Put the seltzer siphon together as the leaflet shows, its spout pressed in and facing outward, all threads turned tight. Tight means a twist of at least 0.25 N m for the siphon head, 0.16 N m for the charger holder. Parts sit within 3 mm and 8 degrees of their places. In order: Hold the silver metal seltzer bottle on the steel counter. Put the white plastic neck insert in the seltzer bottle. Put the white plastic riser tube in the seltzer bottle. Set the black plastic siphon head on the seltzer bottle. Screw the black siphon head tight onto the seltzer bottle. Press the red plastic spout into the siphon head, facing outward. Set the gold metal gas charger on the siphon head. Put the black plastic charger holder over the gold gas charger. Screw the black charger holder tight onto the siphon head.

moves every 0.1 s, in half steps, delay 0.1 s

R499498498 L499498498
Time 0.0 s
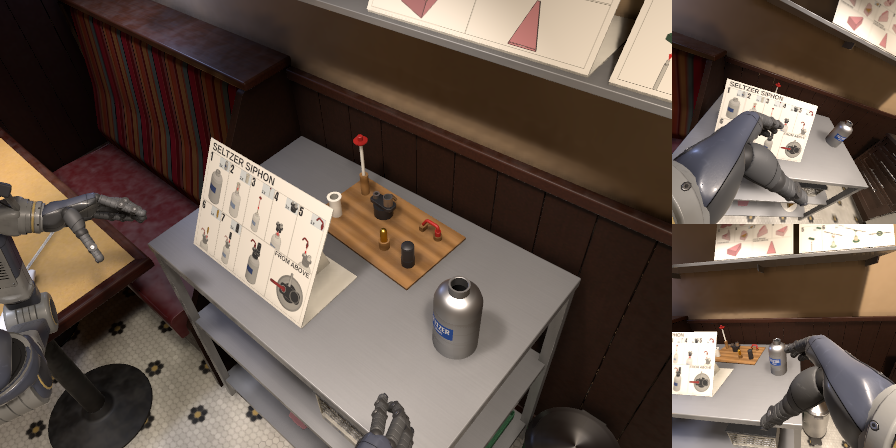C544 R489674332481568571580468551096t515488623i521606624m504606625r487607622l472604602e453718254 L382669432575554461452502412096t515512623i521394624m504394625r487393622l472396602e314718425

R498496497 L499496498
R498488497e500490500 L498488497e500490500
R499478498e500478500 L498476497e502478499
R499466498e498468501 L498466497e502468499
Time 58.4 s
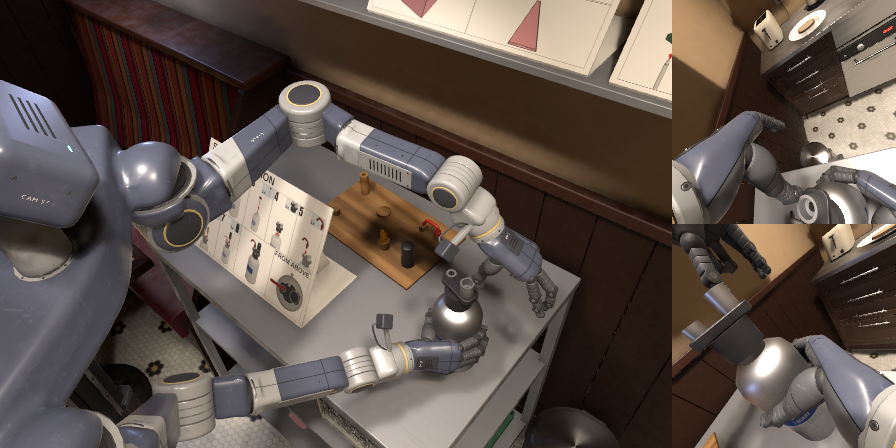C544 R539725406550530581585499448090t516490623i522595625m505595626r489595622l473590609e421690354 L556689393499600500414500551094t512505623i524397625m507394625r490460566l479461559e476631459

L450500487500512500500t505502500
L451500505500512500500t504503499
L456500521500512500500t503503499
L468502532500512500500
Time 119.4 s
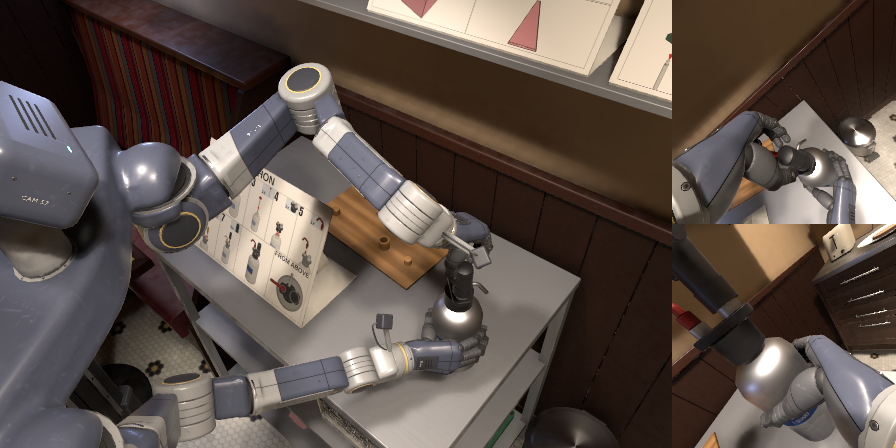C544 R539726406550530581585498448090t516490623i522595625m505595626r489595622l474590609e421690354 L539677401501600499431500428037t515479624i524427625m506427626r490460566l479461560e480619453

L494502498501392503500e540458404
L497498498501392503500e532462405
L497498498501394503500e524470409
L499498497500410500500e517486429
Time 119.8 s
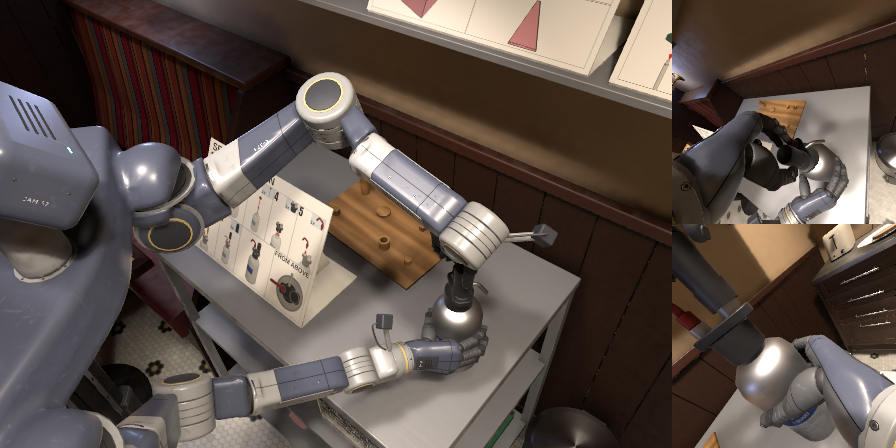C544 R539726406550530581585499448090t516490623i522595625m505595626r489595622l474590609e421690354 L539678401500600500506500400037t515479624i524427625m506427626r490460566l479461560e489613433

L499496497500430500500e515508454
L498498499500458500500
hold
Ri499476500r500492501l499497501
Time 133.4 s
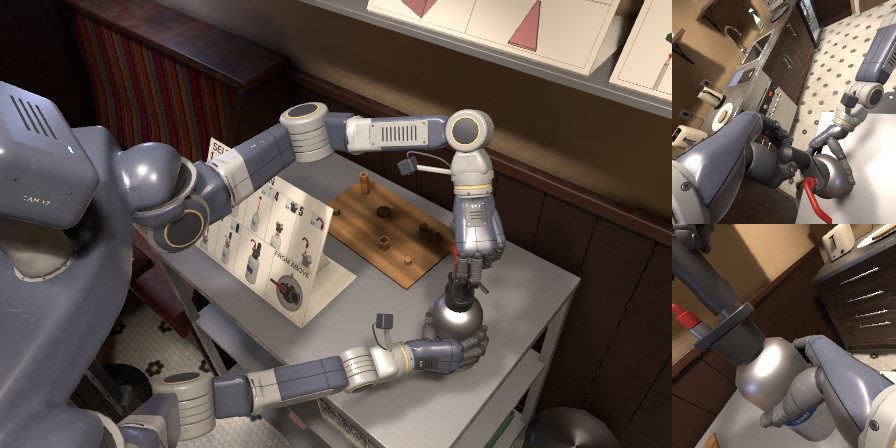C544 R539725406550530581585498448090t516490623i522595625m505595626r488595622l473590609e421690354 L539678401500600499502501600024t516473624i524435625m506434625r491459557l479459552e477640458

L498498496502568501500r500498499
L497498498502538501500
hold
hold
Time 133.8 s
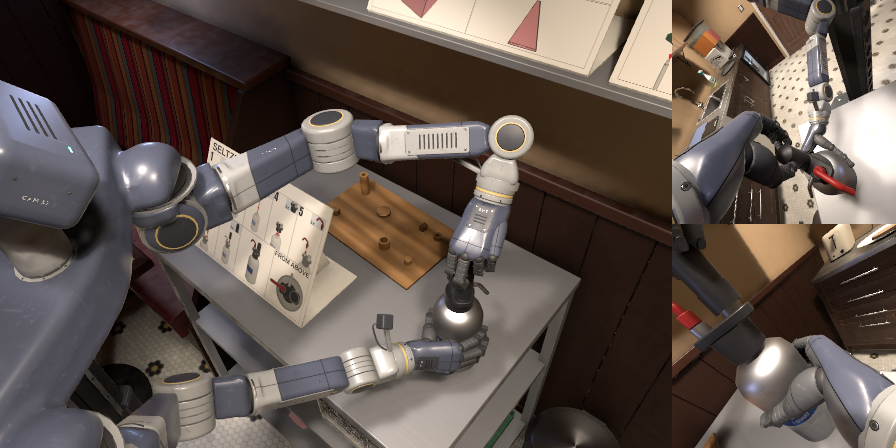C544 R539725406550530581585499448090t516490623i522595625m505595626r488595622l473590609e421690354 L539678401500600499556501583024t516473624i524435625m506434625r490457556l478458551e486637446

hold
L499496497503498499500t500486496i499507498m500506498
L499496497503490499500t500496499i500502499m500502499
L498498496502468501500t500501500i500499500m500499500e483500527
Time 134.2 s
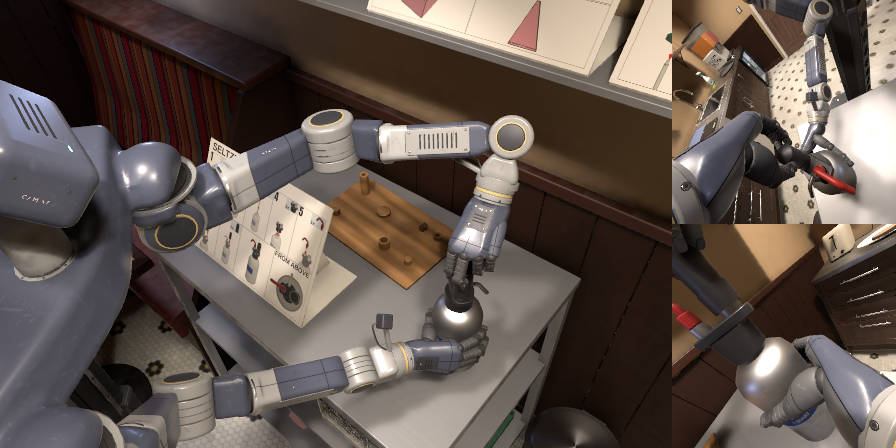C544 R539725406550530581585498448090t516490623i522595625m505595626r488595622l473590609e421690354 L539678401500600499556501583024t516473624i524435625m506434625r490457556l478458551e486637446

L497498498502444501500t500502500i500498500m500498500
L497498501502424501500t500503500i499497500m500497500
L497500501500410500500t500503500i500495500m500495500e439510570
Ri499475500r500492501l501498501 L498500499500404500500t500504500i500495500m500495500r500501502l500500503
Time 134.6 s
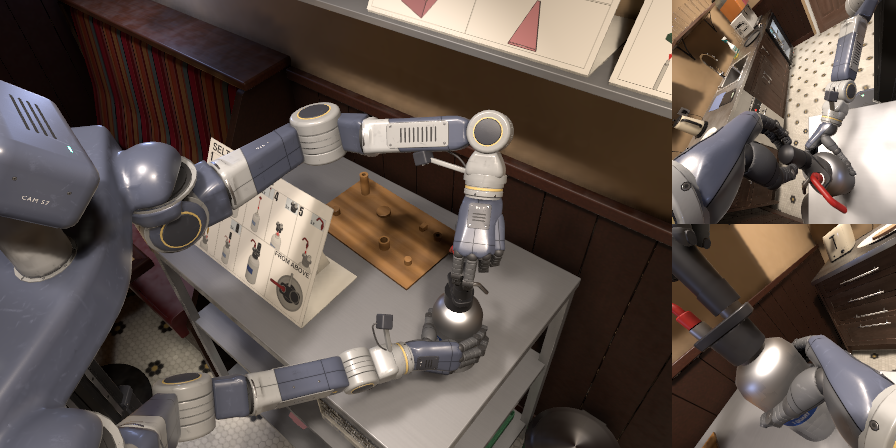C544 R539725406550530581585498448090t516490623i522595625m505595626r488595622l473590609e421690354 L539678401500600500520500598030t516477624i524432625m507432625r490457556l478458551e479639456

L497498498500404500500t500502500r500502506l501502505e436486558
L497500498501406498500i500498500r500501504l500501503
L498500499501408498500r500502506l500502504
L498498499498414499500r500501505l501502503e473440515
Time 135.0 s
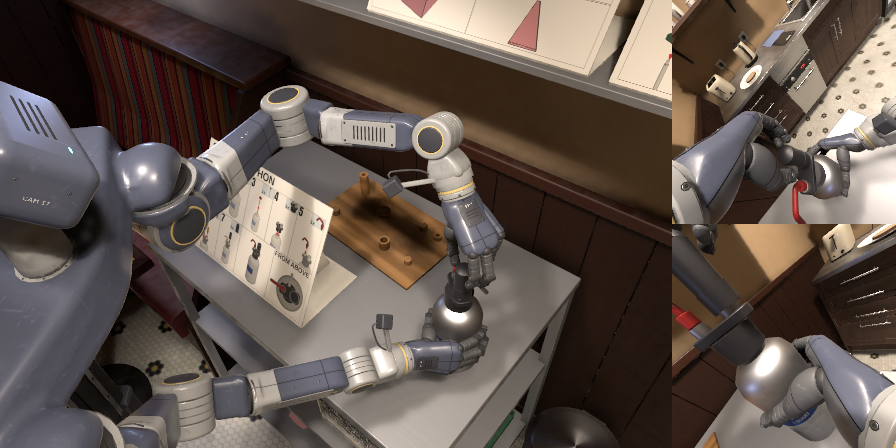C544 R539726406550530581585498448090t516490623i522595625m505595626r488595623l474590609e421690354 L539678401500600501450499586038t515480624i524427625m507427625r490458560l478460555e465636469

L498500499498420499500l501501503
L497500498500422500500r500500502e504454491
L498500496500422500500l500500501e518496488
L499498497500418500500l500500501e535508478
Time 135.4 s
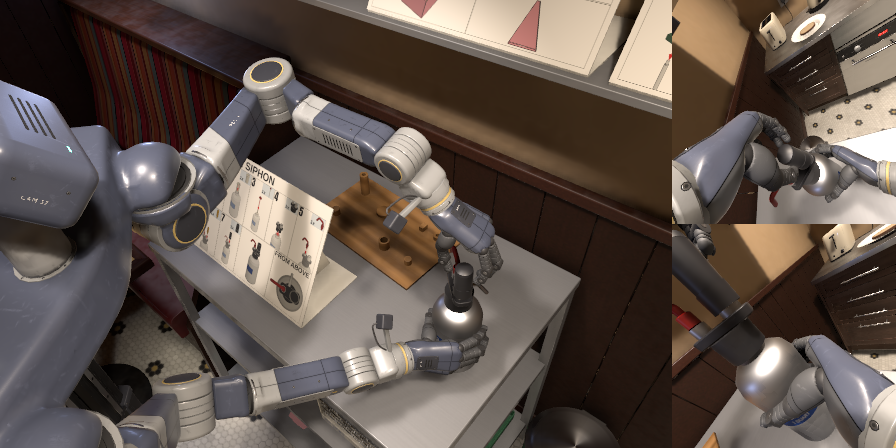C544 R539725406550530581585499448090t516490623i522595625m505595626r488595623l474590609e421690354 L538678401500600500412500547038t515480624i524427625m507427625r490460565l479461559e462624470

L501498498500412500500
L501498498500406500500e559474446
Rr500493500l500496501 L499500497500404500500
L499500497502406501500e564478425
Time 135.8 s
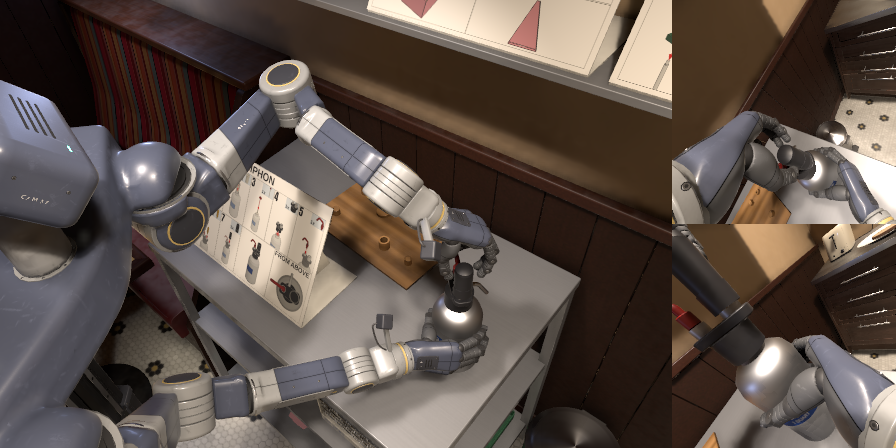C544 R539725406550530581585499448090t516490623i522595625m505595626r488595623l474590609e421690354 L539678401500600499403500476038t516480624i524427625m507427625r490460566l479461560e471622462

L498498499502416501500e554474425
L497498498502430501500
L496498499502460501500
hold
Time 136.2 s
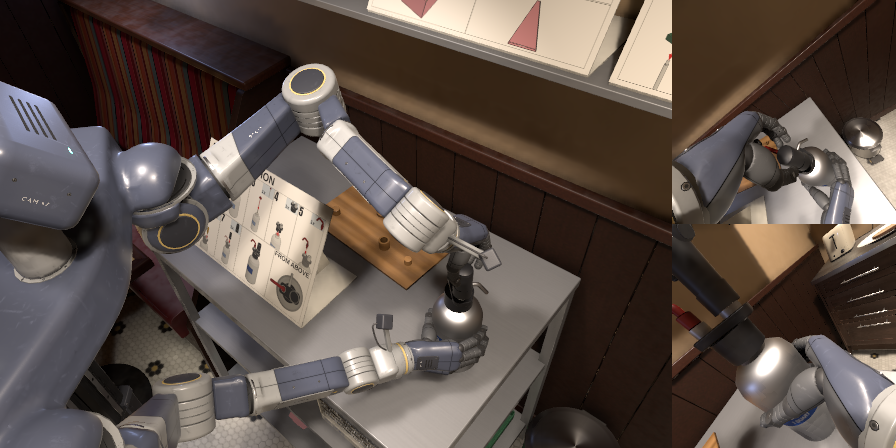C544 R539725406550530581585499448090t516490623i522595625m505595626r488595622l473590609e421690354 L539678401501600500435500424038t516480624i524427625m507427625r490460566l479461560e482618448

hold
L498500499
Lt499496500i500504500m500504500
L499500497500502500500t499488500i500512500m500511500
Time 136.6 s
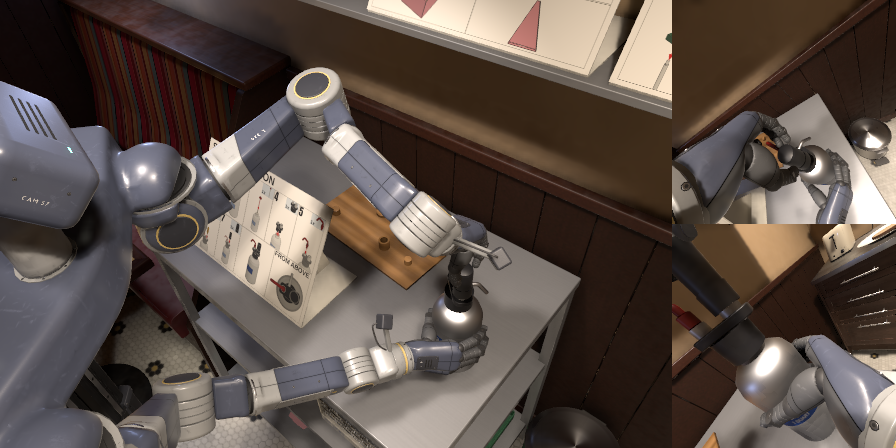C544 R539725406550530581585499448090t516490623i522595625m505595626r488595622l473590609e421690354 L538678401500600500439500420038t516480624i524427625m507427625r490460566l479461560e483619447

L499500497500510500500i500512500m500511500
L498500499500532500500t500497500i500502500m500502500
L498500499500556500500t502485495i498503498m499505497r500500499l500500499e468496543
L498500499499572502500t503469487i497511495m499513493r500500497l501500497
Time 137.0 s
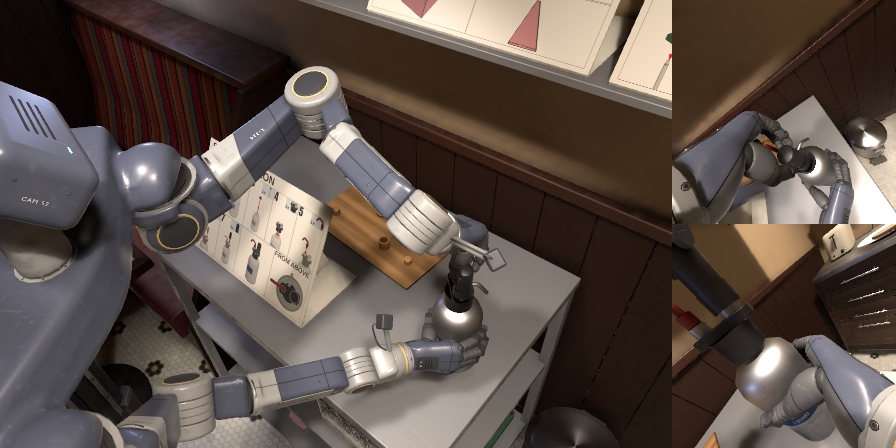C544 R539725406550530581585499448090t516490623i522595625m505595626r488595622l473590609e421690354 L539678401500600500431500428026t515475625i524435626m507433626r490460566l479461560e482619450

L498500499500582500500t504460481i497519493m499518491e447510563
L498500499498586499500t503462482r500500497l501499497
L500498500498586499500t503461481i498521492m499520491r500500497l501500497e441520557
L500498500500584500500r500500497l500500498
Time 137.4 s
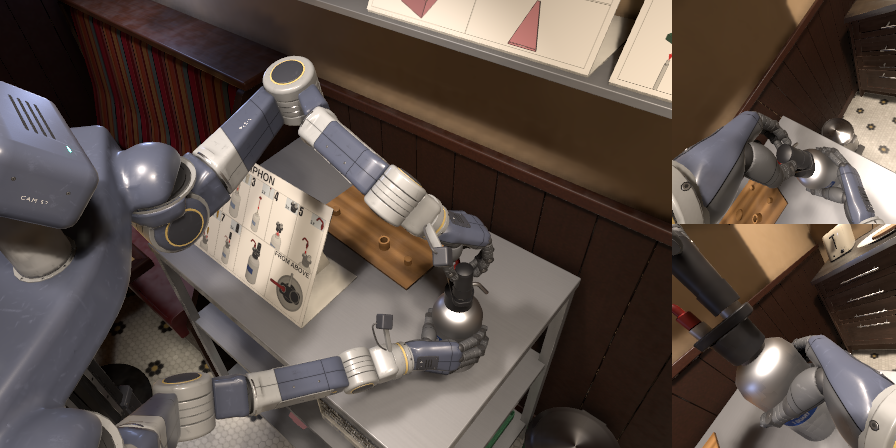C544 R539725406550530581585499448090t516490623i522595625m505595626r488595622l473590609e421690354 L538678401500600500402500480023t516471624i523434625m506433625r490460563l479461556e471621463

L501498498500582500500m500520491r500500497l500500498
L501498498498582499500
L502498501498580499500t502462481i497519493r500499497l500499498
L503498499498574499500e503548502
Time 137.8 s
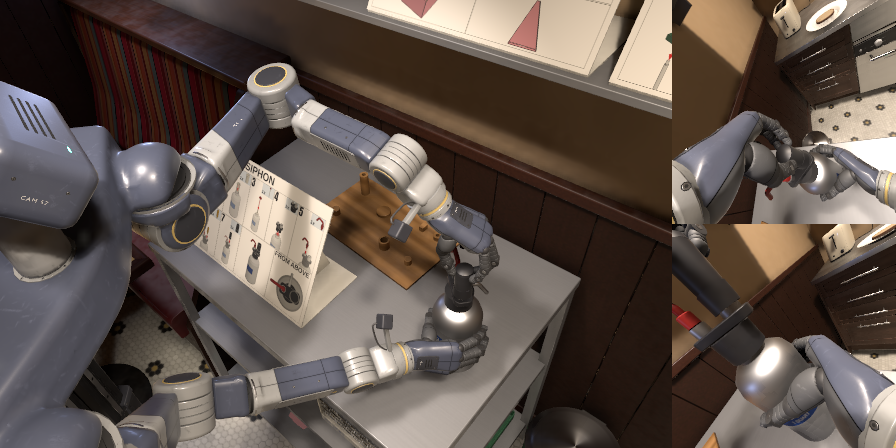C544 R539725406550530581585499448090t516490623i522595625m505595626r488595622l473590609e421690354 L538678401500600501409500542021t517471624i524435625m504434624r490460559l479461554e462628470

L501498498500568500500
L501498496499548502500t500462482r499499499l500499499
L501498496497520501500
hold
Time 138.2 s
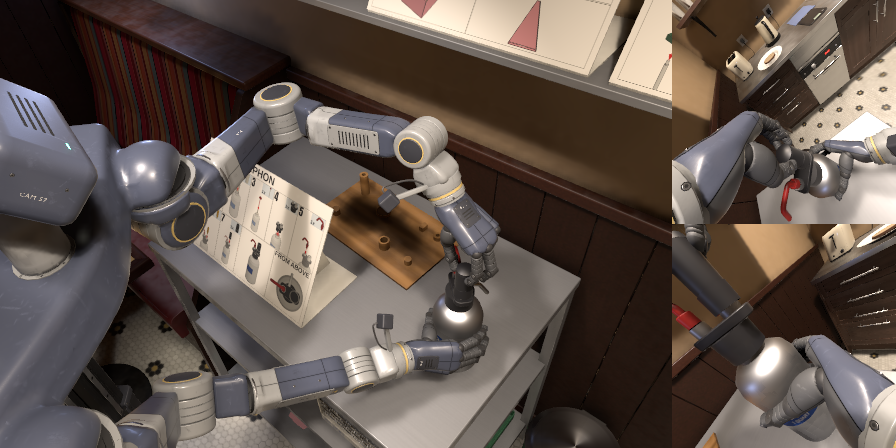C544 R539725406550530581585499447090t516490623i522595625m505595626r488595622l473590609e421689354 L538678401500600500439500579021t517471624i524435625m504434624r490459557l479459552e464637470

L499498497500500500500r500499499l500499499
hold
L499498497500510500500
L501498498500526500500
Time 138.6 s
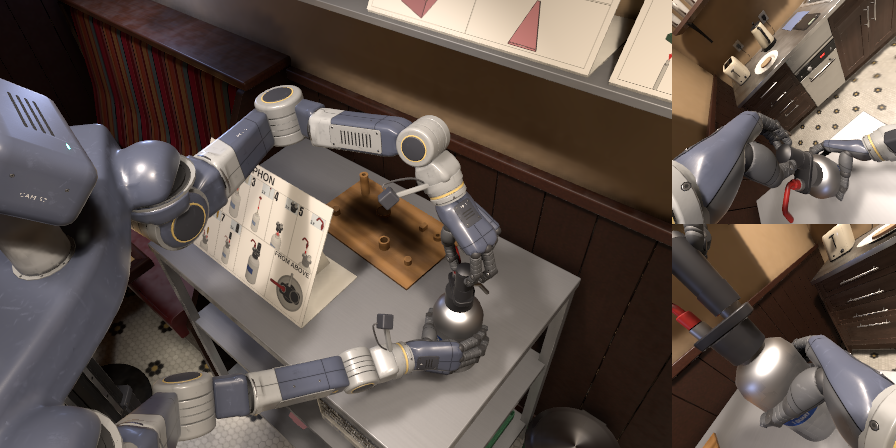C544 R539725406550530581585499448090t516490623i522595625m505595626r488595622l473590609e421689354 L538678401501600500440500580022t517471624i524435625m504434625r490458556l478458551e464638470

L501498498499530502500t499462482r500499500
L502498497499528502500e519502486
L501498496500530500500
L499498497502536501500
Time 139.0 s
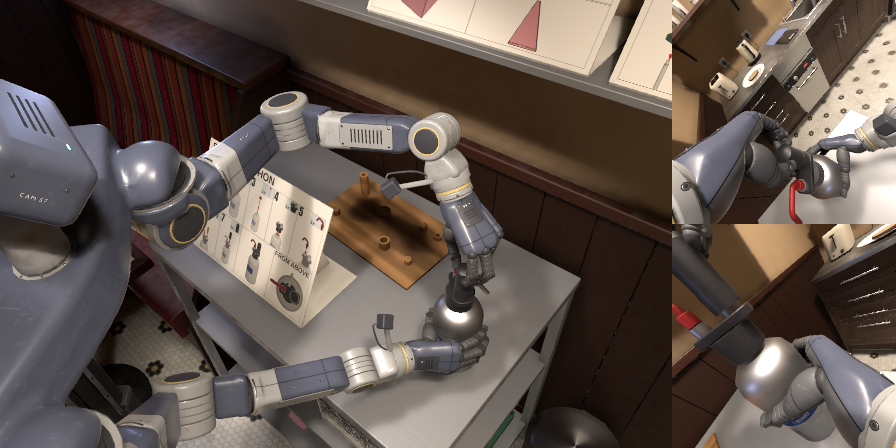C544 R539725406550530581585499448090t517490623i522595625m505595626r488595622l473590609e421690354 L538678401500600500457501590022t516471624i524435625m504433625r490457556l478458551e466640468

L499498497500534500500
L501498496499528502500
L499498497499518502500
Lt498462482i497520493m501521491
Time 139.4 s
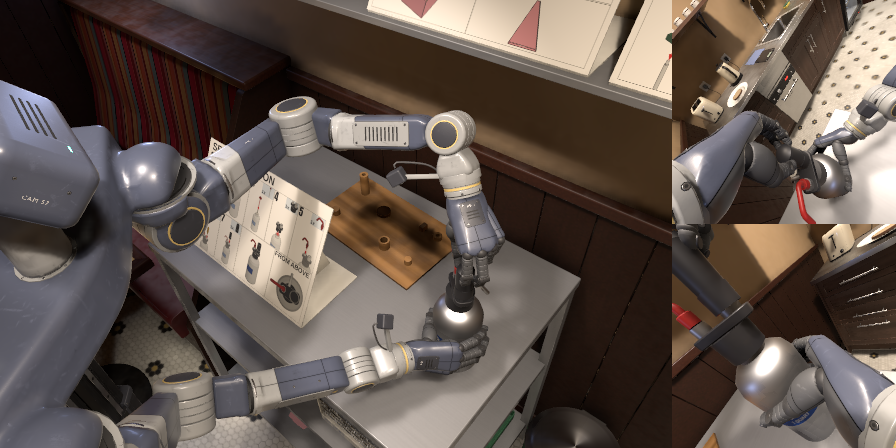C544 R539725406550530581585499447090t517490623i522595625m505595626r488595622l473590609e421690354 L538678401501600500478500597021t517471624i524435625m504434625r490457556l478458551e471641464

hold
hold
L501498496502518501500t496462482
L501498496502534501500
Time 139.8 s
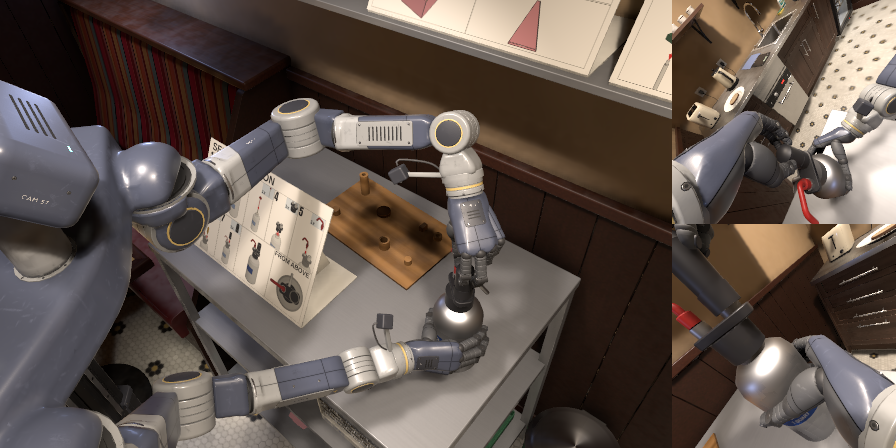C544 R539725406551530581585499447090t517490623i522595625m505595626r488595622l473590609e421690354 L538678401500600499483501598021t517471624i524435625m505434625r490457556l478458551e471641464

L501498496500544500500e530492470
L498498496500546500500
L498498496500538500500
L499498494501528503500
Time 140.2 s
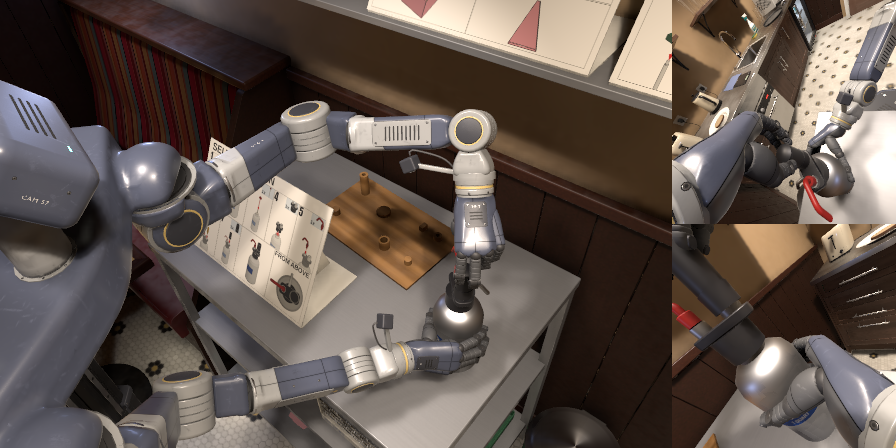C544 R539725406551530581585499447090t517490623i522595625m505595626r488595622l473590609e421689354 L539678401501600500511500599021t517471624i524435625m504434625r490457556l478458551e477640458

L498498496501516503500t493462481
L498498496
L498498496500504500500
hold
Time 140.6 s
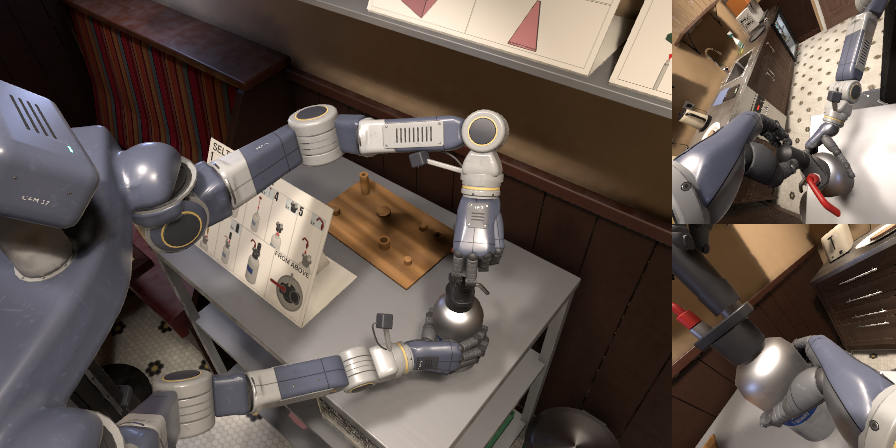C544 R539726406551530580585499447090t517490623i522595625m505595626r488595622l473590609e421689355 L539678401500600500523500597021t520471624i524435625m504435625r490457556l478458551e479640455

Lt490462481
hold
Rt496533504i499481501m500484499r500494501l500497501 L498498496500500500500t496470488i498515495m501516493
R494512501t498511502i500494501m500495500r500498500l500499500 L499498497500486500500t496490497i499505499m501505498
R493508503t500500499i500501500m500501500r500501500l500501500 L499498497502472501500t500501500i500499500m500499500
R494504501t500499499i500502500m500502500r500502500l500502499 L498496496500472500500t500502500i500498500m500498500
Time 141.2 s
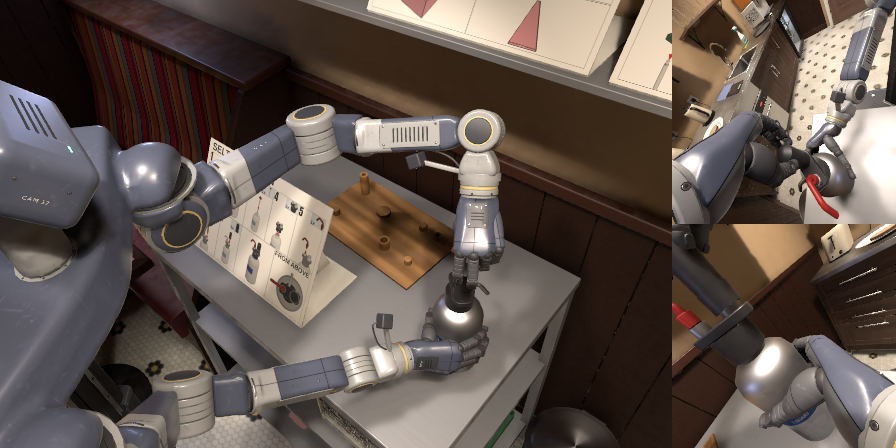C544 R539726406551530581585499447092t517489623i523596625m505596626r489596622l474590608e421689355 L539678401500600500515500599023t520472624i525435625m504434625r490457556l478458551e478641456

R493498500t499497498i499502500m500503500r500503500l500503499 L497490498500478500500t500502500i500497500m499497500e487494515
R486492488t499495498i500503500m500503500r500504500l500503499 L497474498500486500500t500502500i500496500m499496500e494484508
R479488474t499489495i499518494m499517495r500516495l499514493 L496458499500490500500t497512500i500487500m501488500r500502503l500502504e495474507
R470482455t499482490i499528485m499520491r499524489l498526483 L487444508500484500500t496519500i499481500m502482500r500503504l500501503
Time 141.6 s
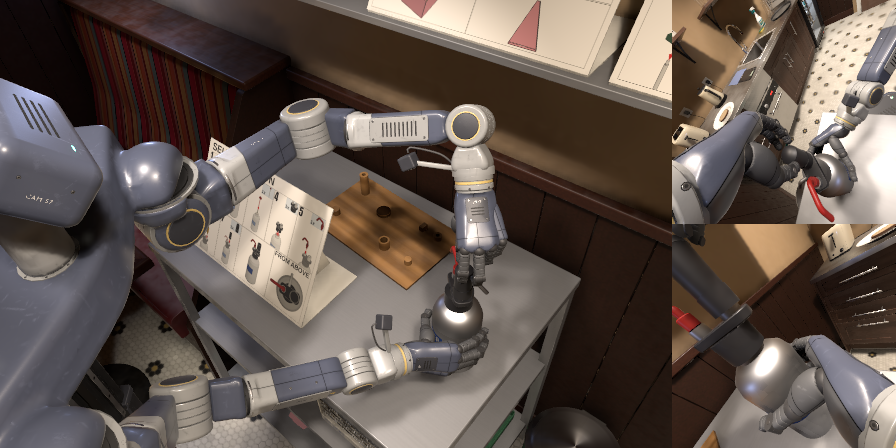C544 R538725405550531581585500448096t516486621i522600625m505599626r489599622l474593608e419691353 L539676401500600500501500600029t520475624i525431625m504431625r490457556l478458551e475639460

R466476440t498482487i499524484m499520488r499524486l497525481 L481442521500476500500t497515500i499487500m502486500r500500505l501502505
R474472429t497489491i500512490m499512491 L476460532500470500500t498507500r500501503l501500503
R489470422t500495494m500510492r500507494 L471482538500466500500r500500502l500500503
R506468421t501500500m500506496l499504495 L470492543500464500500t499500500r500500502l500500502
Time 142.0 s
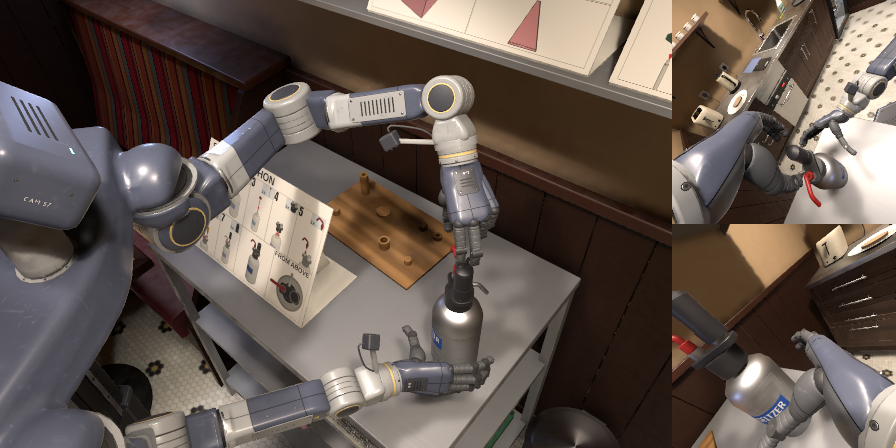C544 R532720391550531581585500448096t514465608i521628609m504623613r487627608l471620589e410698342 L535665407500600500480500598064t516493624i524414625m506414625r490459562l479460556e469634466

R518470428 L470494543500466500500m501500500r500500502e439494538
R519476438 L472496537500470500500r500500502l500500501
R515480450 L476496532500474500500r500500502l500500501
R510484461l499503497 L482496522500480500500r500500502
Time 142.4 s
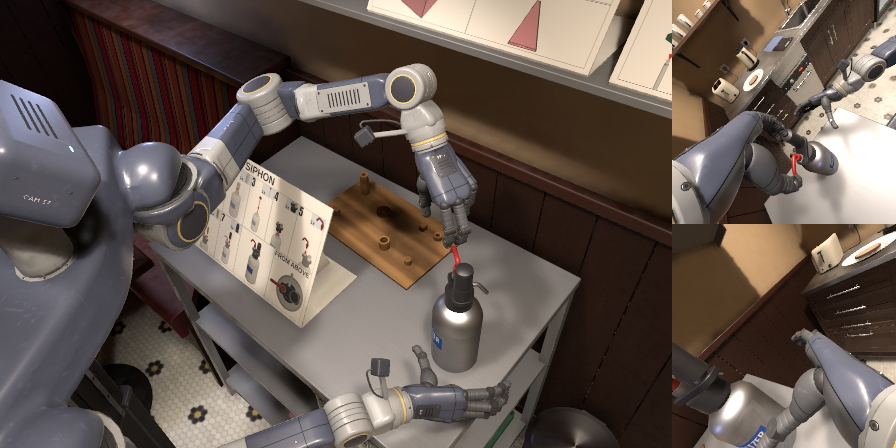C544 R536714376549531581585500448096t515466609i522628609m504628610r488629606l471621588e413706326 L529664416500600500457500590064t515493624i524414625m507414625r490459564l478460558e456633474

R507490473t500500499 L488496514500486500500
R502496487 L494498505l501501501
R499498494
L497498498
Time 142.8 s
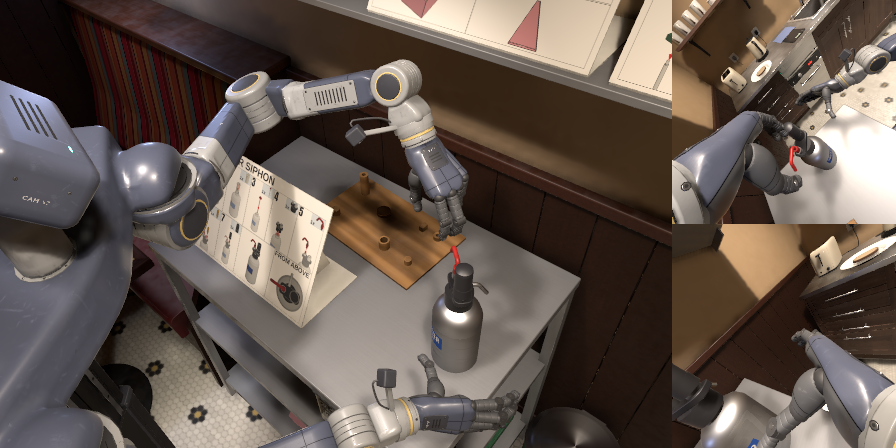C544 R537712372549531581585500448096t515465608i522628609m504628610r488629606l470623586e415708321 L527663419500600500449500586064t515493624i524414625m507414625r490459566l479461559e451634477

hold
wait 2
R496498499
L497498498
hold
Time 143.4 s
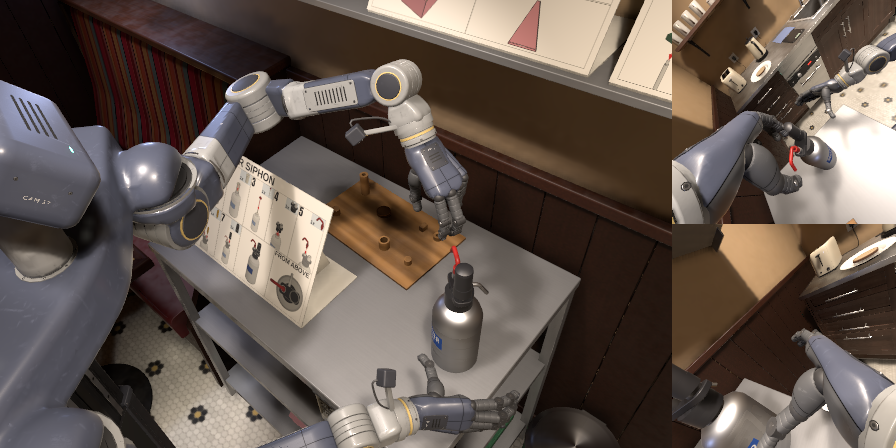C544 R537712372549531581585500448096t515466608i522628609m504628610r488629606l470623586e415708321 L527663419500600500449500586064t515493624i524414625m507414625r490459566l479461560e451634477

R497500498
hold
hold
hold
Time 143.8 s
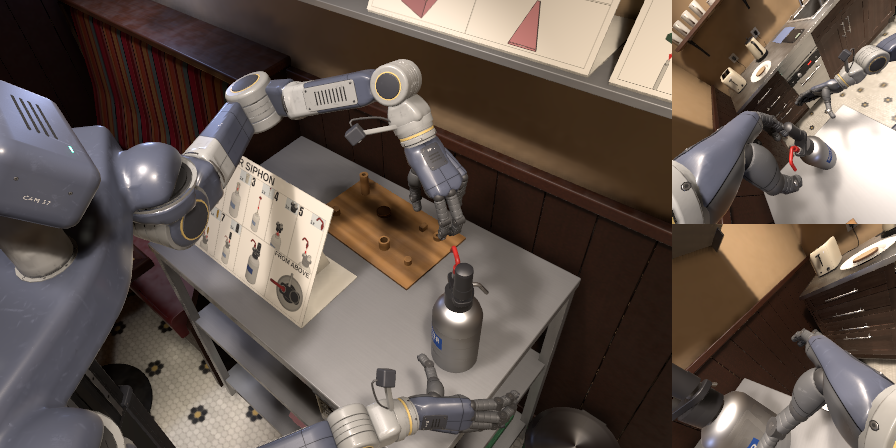C544 R537712372549531581585500448096t515466608i522628609m504628610r488629606l470623586e415708321 L527663419500600500449500586064t515493624i524414625m507414625r490459566l479461560e450633477

hold
hold
hold
hold
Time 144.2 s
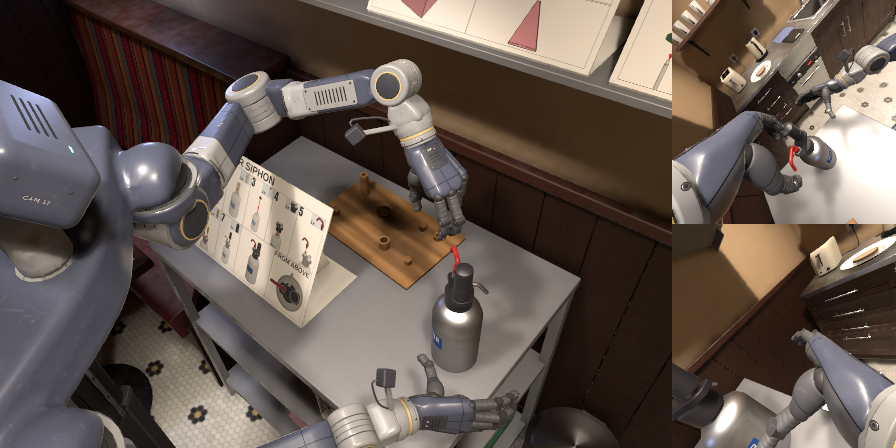C544 R537712372549531581585500448096t515466608i522628609m504628610r488629606l470623586e415708321 L527663419500600500449500586064t515493624i524414625m507414625r490459566l479461560e450633477

done
